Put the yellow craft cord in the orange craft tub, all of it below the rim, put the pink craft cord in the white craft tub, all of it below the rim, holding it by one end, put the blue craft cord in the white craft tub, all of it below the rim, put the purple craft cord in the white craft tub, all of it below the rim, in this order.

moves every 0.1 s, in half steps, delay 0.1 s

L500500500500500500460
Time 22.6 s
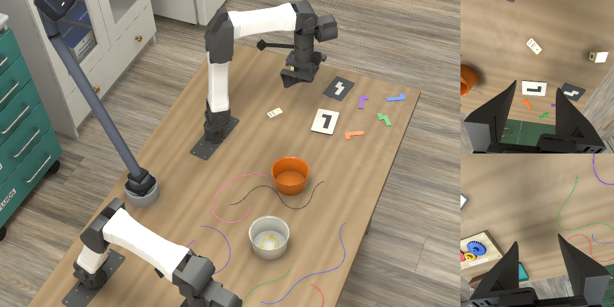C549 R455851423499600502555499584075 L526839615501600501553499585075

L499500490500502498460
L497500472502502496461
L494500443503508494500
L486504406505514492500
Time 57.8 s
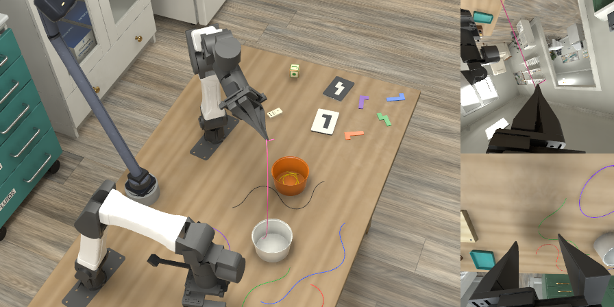C549 R457848436505600500517499599075 L507765488539527412582446519000

hold
hold
hold
hold
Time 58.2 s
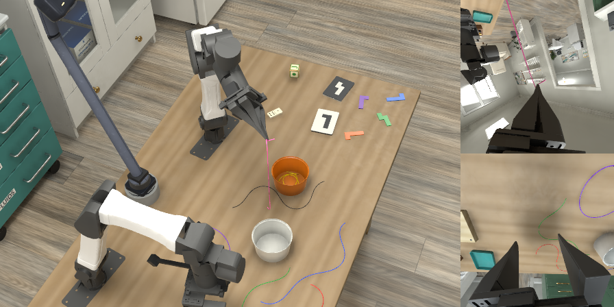C549 R457848436505600500517499599075 L507764488539527412582446519000

hold
hold
hold
hold
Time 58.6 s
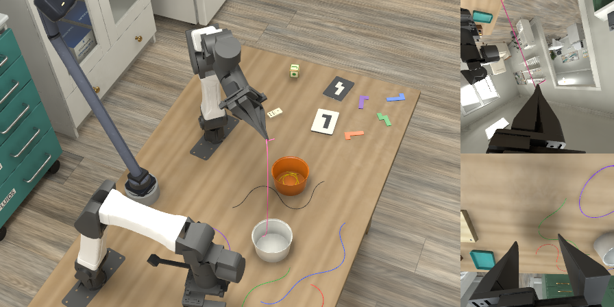C549 R457848436505600500517499599075 L507764488539527412582446519000

hold
hold
hold
hold
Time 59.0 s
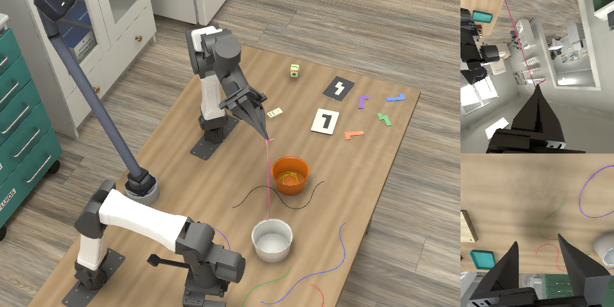C549 R457848436505600500517499599075 L507764488539527412582446519000

hold
hold
hold
hold
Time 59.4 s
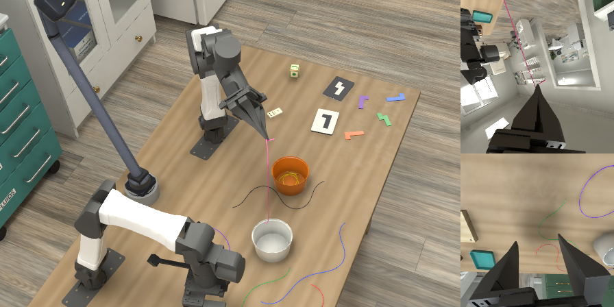C549 R457848436505600500517499599075 L507764488539527412582446519000

hold
hold
hold
hold
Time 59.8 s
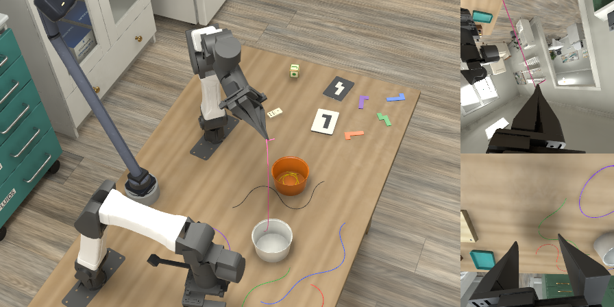C549 R457848436505600500517499599075 L507764488539527412582446519000

hold
hold
hold
hold
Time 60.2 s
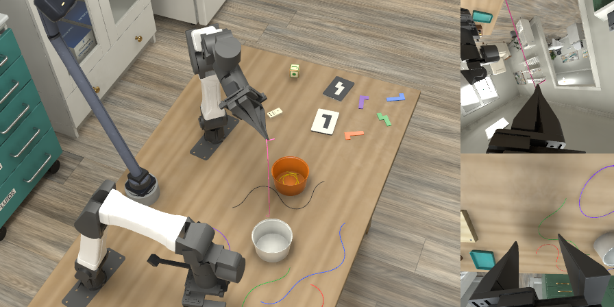C549 R457848436505600500517499599075 L507764488539527412582446520000

hold
hold
hold
hold
